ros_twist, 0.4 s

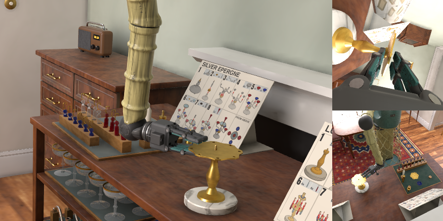R 717 -504 162, 43 -90 0, 0 0 100, 24. Base. Camera -111 -1728 657, 49 83 -26, 87 -49 7

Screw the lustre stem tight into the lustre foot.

twist: {linear: {x: -0.006, y: 0.012, z: 0.002}, angular: {x: 0.00, y: 0.00, z: 0.00}}
gripper: {position: 0.026}
cmd_vel: {linear: {x: 0.000, y: 0.000}, angular: {z: 0.000}}
